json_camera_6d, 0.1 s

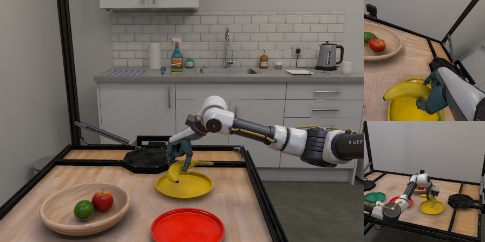R -12 145 1042, -8 99 15, -82 -15 55, 24, tips 15 20 125, 15 73 126, 6 45 63, -10 41 57, -22 41 52. Camera 1261, 0 -96 -28
{"arm": {"position": [-0.012, 0.145, 1.042], "rotation": [-0.562, 0.081, -0.823, -0.824, -0.146, 0.548], "gripper": 0.024, "thumb": [0.015, 0.020, 0.125], "index": [0.015, 0.073, 0.126], "middle": [0.006, 0.045, 0.063], "ring": [-0.010, 0.041, 0.057], "little": [-0.022, 0.041, 0.052]}}

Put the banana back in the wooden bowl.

{"arm": {"position": [-0.048, 0.116, 1.012], "rotation": [-0.577, 0.074, -0.813, -0.808, -0.192, 0.556], "gripper": 0.008, "thumb": [0.016, 0.031, 0.123], "index": [0.016, 0.063, 0.124], "middle": [0.006, 0.045, 0.063], "ring": [-0.011, 0.043, 0.056], "little": [-0.021, 0.041, 0.053]}}
